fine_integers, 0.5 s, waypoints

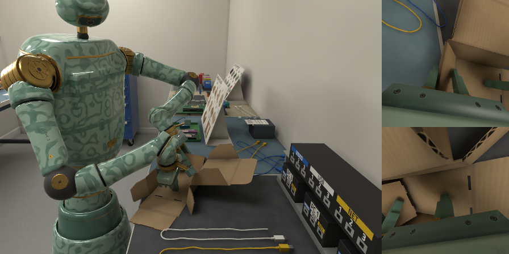R 431 -52 818, 1 40 -92, 1 -92 -40, 0. L 433 93 852, 62 -3 -78, 0 -100 4, 32. Base. Camera 748 -819 1340, -30 89 -34, 94 33 2
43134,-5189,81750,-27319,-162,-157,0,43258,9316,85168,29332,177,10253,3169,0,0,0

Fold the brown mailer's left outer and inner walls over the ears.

43110,-5282,80819,-27470,-205,6,25,43677,10136,84237,29613,240,10208,2326,1,2,0
